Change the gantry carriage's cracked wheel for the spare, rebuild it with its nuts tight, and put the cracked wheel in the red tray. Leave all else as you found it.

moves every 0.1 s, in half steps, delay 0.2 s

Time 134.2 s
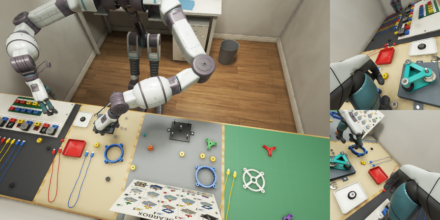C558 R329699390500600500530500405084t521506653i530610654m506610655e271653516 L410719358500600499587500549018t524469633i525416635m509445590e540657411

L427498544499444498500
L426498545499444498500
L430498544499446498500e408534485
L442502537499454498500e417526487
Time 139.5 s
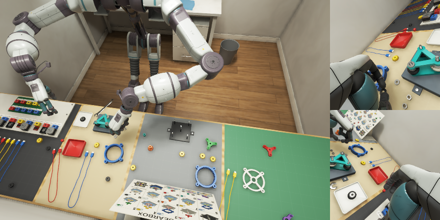C558 R329698390500600500530500405084t521506653i530610654m506610655e271653517 L428726359501600500565500576005t524461634i527427636m509444579e552661419

L500550500
L500534500
L501518502
L498508501
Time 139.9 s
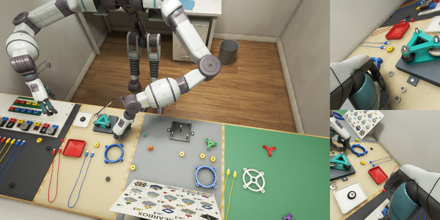C558 R329699390500600500530500405084t521506653i530610654m506610655e271653516 L428740359501600500565500576005t524461634i527427636m509444579e551667421

L500502500
hold
hold
L500498500t500496498i501504498
Lt501500500i500501500
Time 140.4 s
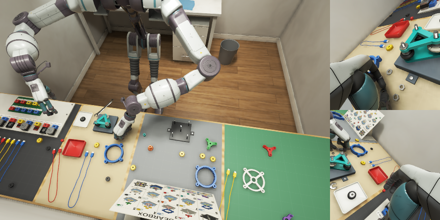C558 R329699390500600500530500405084t521506653i530610654m506610655e271653516 L428741359501600499564500576005t524461634i527427636m509444579e551668422

L500496500t500501500i500499500
L500492500
L500476500t500502500i500498500
L500454500t500504500i499494500m500501506e507476492
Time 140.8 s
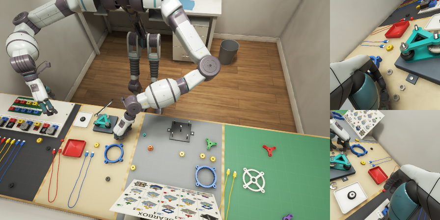C558 R329699390500600500530500405084t521506653i530610654m506610655e271653516 L428741359501600499564500576006t524461634i527427636m509444579e551668422

L500428500t500507500i499491500m500500507e510462490
L499410498t500507500i499491500m500500507e510458487
L487414506500498500500t500503500m500500507e500466484
L473432511502494499500m500501506
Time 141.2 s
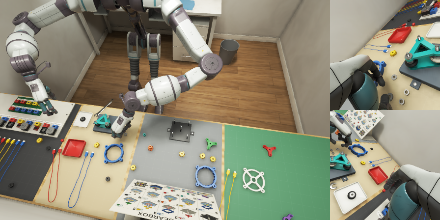C558 R329698390500600500530500405084t521506653i530610654m506610655e271653516 L428730359500600499564500576015t524467633i526419636m509445585e552664420

L448456519502486499500i500499499m500501504
L429478527500480500500m500501502
L414492534500476500500e422528468
L412496535500474500500e414526467
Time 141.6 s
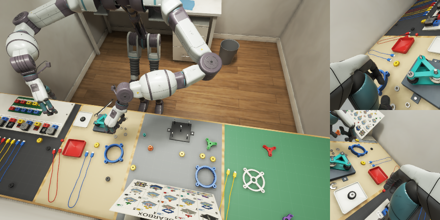C558 R329698390500600500530500405084t521506653i530610654m506610655e271653516 L421717362501600500559500581018t524469633i526415635m509446592e549660417

L426502532500478500500
L446512526499484498500
L472526513
L488538504500498500500
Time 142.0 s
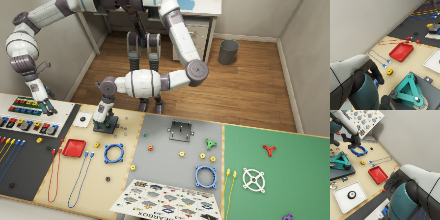C558 R329699390500600500530500405084t521506653i530610654m506610655e271653516 L405717369500600500545500589018t524469633i526415635m509446592e534666411

L500538500
L500526500
L500514500
hold
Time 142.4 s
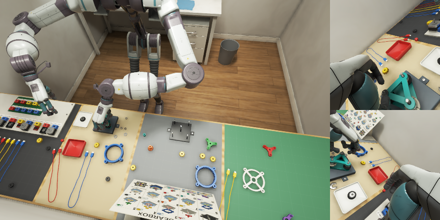C558 R329699390500600500530500405084t521506653i530610654m506610655e271653516 L403724370500600500543500590018t524469633i526415635m509446592e529670411

L500500500
hold
Lt500498500i500501500
Lt500495500i500505501
hold
Li501505500
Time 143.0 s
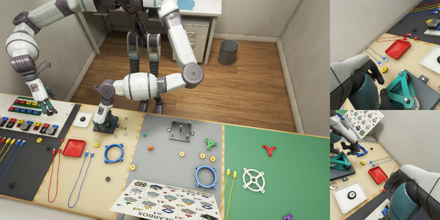C558 R329699390500600500530500405084t521506653i530610654m506610655e271653516 L403725370500600500543500590018t524469633i526415635m509446592e529671412

Li501506500
Lt500499500i501506500
Lt500498500i501505500
Lt500497500i501506500
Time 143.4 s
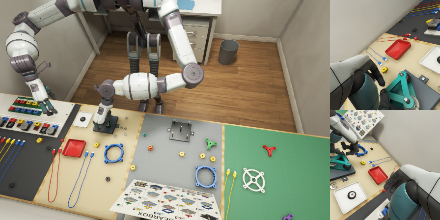C558 R329699390500600500530500405084t521506653i530610654m506610655e271653516 L403725370500600500543500590009t524464634i526422636m509446592e529671412

Lt500496500i501505500
Lt500499500i500502500
Lt500498498i500503498
Lt500495497i500505496m500500497
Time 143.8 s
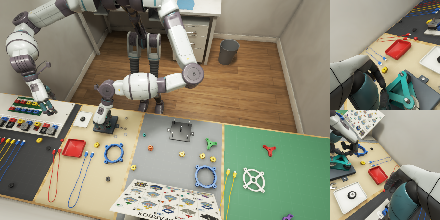C558 R329699390500600500530500405084t521506653i530610654m506610655e271653516 L403725370500600500543500590004t524462634i527428636m509446592e529671412

Lt500493497i501507496m500501496
Lm500500496
Lt501491497i502508496m500500496
Lm500500496
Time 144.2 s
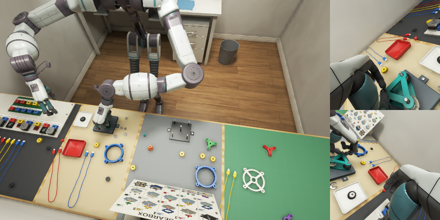C558 R329699390500600500530500405084t521506653i530610654m506610655e271653516 L403725370500600500543500590004t524462634i527428636m509446590e529671412

Lm500500496
L500500500
L500492500m500500496
L500482500e499486493
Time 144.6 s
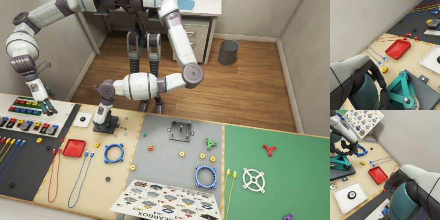C558 R329699390500600500530500405084t521506653i530610654m506610655e271653516 L403725370500600500543500590004t524462634i528428636m509446585e529671412

L500476500
L500476500m500499498
L503474500500498500500
L508472501500496500500
